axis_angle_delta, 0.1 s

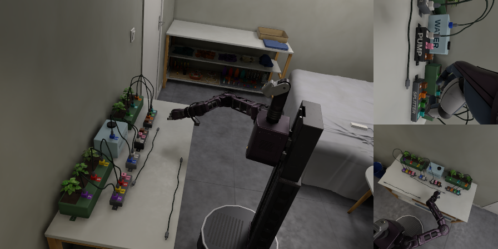R 591 -132 131, 51 -51 -69, 74 67 5, 14, tips 14 21 91, 14 58 91, 6 36 62, -8 34 55, -18 33 50. Base. Camera 164 1215 1075, 20 -80 -57, -94 -32 12

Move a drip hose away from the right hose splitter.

position: 3.1 -0.7 -1.1; rotation: 0.35 0.36 -0.87 9.2; thumb: 0.1 0.0 0.0; index: 0.0 0.0 0.0; middle: 0.0 0.0 0.0; ring: 0.0 0.0 -0.1; little: 0.0 0.0 -0.1
base: 0.0 0.0 0.0
